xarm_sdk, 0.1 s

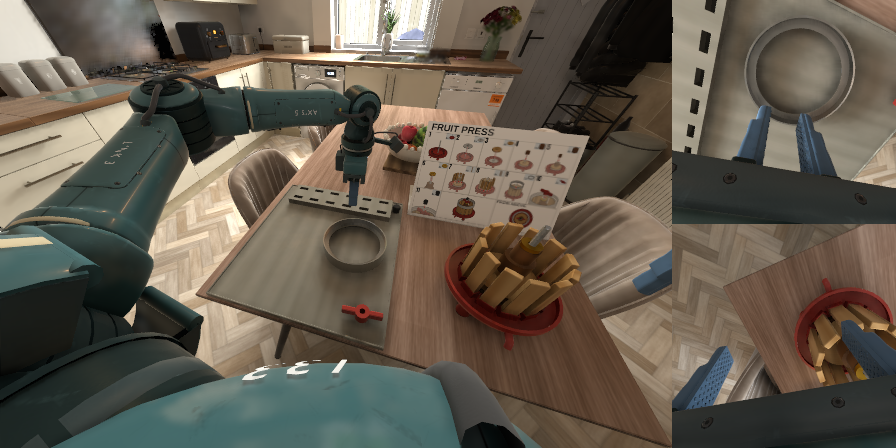R 399 -296 275, 0 -1 -100, 0 100 -1, 110. L 537 195 173, 0 1 -100, -95 -31 0, 27. Base. Head 26 43. Camera 104 36 507, 66 32 -68, 43 -90 0
right.set_servo_cartesian([398.8, -296.3, 274.7, -179.5, 0.1, -179.7])
right.set_gripper_position(850)
left.set_servo_cartesian([536.9, 195.3, 173.1, 179.9, 0.4, -72.2])
left.set_gripper_position(209)
base.move(0.0, 0.0, 0.0)
head.move(25.7, 43.0)

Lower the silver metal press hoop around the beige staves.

right.set_servo_cartesian([398.7, -296.4, 274.5, -179.5, 0.1, -179.8])
left.set_servo_cartesian([534.0, 201.8, 164.2, 180.0, 0.4, -81.3])
head.move(25.6, 43.0)
